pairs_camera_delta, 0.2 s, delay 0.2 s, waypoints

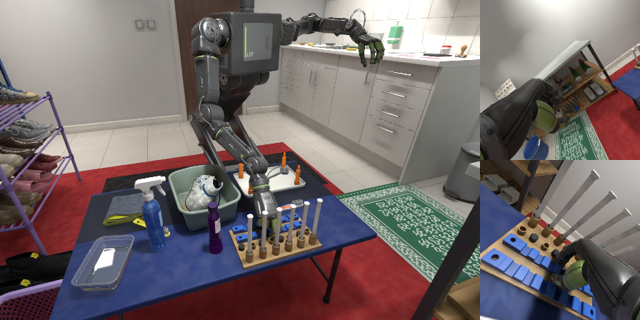R 107 237 835, 2 92 40, 31 37 -87, 18, tips 15 30 124, 24 63 125, 7 63 125, -10 40 59, -21 40 54. L 585 -442 1112, 12 99 10, -24 -7 97, 30, tips 15 -24 124, 21 -69 126, 4 -70 125, -13 -71 121, -27 -72 110. Base. Camera 631, 0 -88 -47

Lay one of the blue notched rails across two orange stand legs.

R: position x=+0 y=-8 z=-3 rotation rx=+0.4 ry=-0.1 rz=+0.2 grip=-14 thumb thumb_x=+1 thumb_y=+7 thumb_z=-2 index index_x=-1 index_y=-2 index_z=+0 middle middle_x=+0 middle_y=-2 middle_z=+0 ring ring_x=+0 ring_y=+1 ring_z=-1 little little_x=+0 little_y=+1 little_z=-2 | L: position x=-1 y=+0 z=+0 grip=+1 thumb thumb_x=+0 thumb_y=+0 thumb_z=+0 index index_x=+0 index_y=+0 index_z=-1 middle middle_x=+0 middle_y=+0 middle_z=-1 little little_x=+0 little_y=+0 little_z=+0 | base forward=+0 left=+0 turn_left=+0.0
